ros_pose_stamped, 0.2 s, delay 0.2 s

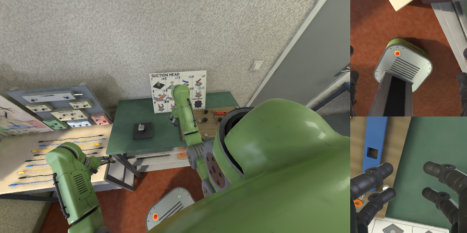R 454 -325 93, 0 1 -100, 18 98 1, 35, tips 18 -25 146, 18 26 146, -18 25 146, -18 -25 147. L 435 190 70, 0 0 -100, 48 -88 0, 126, tips 18 74 147, 18 -74 147, -18 -74 147, -18 74 147. Base. Head -35 52. Camera 94 -44 730, 51 -36 -78, -57 -82 0
right_pose: {position: {x: 0.4540, y: -0.3249, z: 0.0926}, orientation: {x: 0.093, y: 0.996, z: 0.005, w: 0.001}}
right_gripper: {position: 0.0350}
right_thumb: {thumb_x: 0.0184, thumb_y: -0.0255, thumb_z: 0.1462}
right_index: {index_x: 0.0184, index_y: 0.0255, index_z: 0.1465}
right_middle: {middle_x: -0.0184, middle_y: 0.0252, middle_z: 0.1461}
right_ring: {ring_x: -0.0184, ring_y: -0.0254, ring_z: 0.1467}
left_pose: {position: {x: 0.4350, y: 0.1902, z: 0.0699}, orientation: {x: 0.969, y: 0.248, z: -0.001, w: 0.000}}
left_gripper: {position: 0.1261}
left_thumb: {thumb_x: 0.0184, thumb_y: 0.0740, thumb_z: 0.1466}
left_index: {index_x: 0.0184, index_y: -0.0741, index_z: 0.1465}
left_middle: {middle_x: -0.0184, middle_y: -0.0741, middle_z: 0.1465}
left_ring: {ring_x: -0.0184, ring_y: 0.0741, ring_z: 0.1465}
base: {forward: 0.0000, left: 0.0000, turn_left: 0.000}
head: {pan: -0.610, tilt: 0.901}

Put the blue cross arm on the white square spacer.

right_pose: {position: {x: 0.4205, y: -0.3787, z: 0.0770}, orientation: {x: 0.236, y: 0.972, z: 0.001, w: -0.002}}
right_gripper: {position: 0.0352}
right_thumb: {thumb_x: 0.0184, thumb_y: -0.0257, thumb_z: 0.1463}
right_index: {index_x: 0.0184, index_y: 0.0259, index_z: 0.1465}
right_middle: {middle_x: -0.0184, middle_y: 0.0256, middle_z: 0.1462}
right_ring: {ring_x: -0.0184, ring_y: -0.0250, ring_z: 0.1461}
left_pose: {position: {x: 0.4352, y: 0.1900, z: 0.0699}, orientation: {x: 0.969, y: 0.247, z: 0.000, w: 0.000}}
